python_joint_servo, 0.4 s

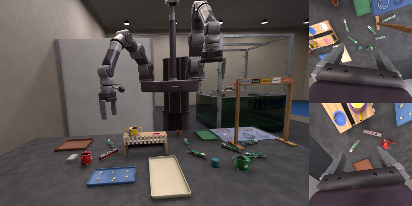R joints 1 50 10 87 1 34 77, 515 -194 195, -1 1 -100, 98 19 -1, 94. L joints 22 9 5 125 0 42 -22, 341 301 373, 0 0 -100, 0 100 0, 94. Torso joints 850. Base. Camera 1123 322 352, -91 -38 -13, -38 92 -3
right.servo_j([0.016, 0.865, 0.178, 1.512, 0.017, 0.591, 1.346])
right.gripper.move(0.094)
left.servo_j([0.384, 0.153, 0.084, 2.177, 0.002, 0.728, -0.386])
left.gripper.move(0.094)
torso.move(0.850)
base.move(0.000, 0.000, 0.000)

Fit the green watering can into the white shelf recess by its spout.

right.servo_j([0.035, 0.864, 0.178, 1.512, 0.016, 0.596, 1.325])
left.servo_j([0.384, 0.153, 0.084, 2.178, 0.001, 0.727, -0.385])
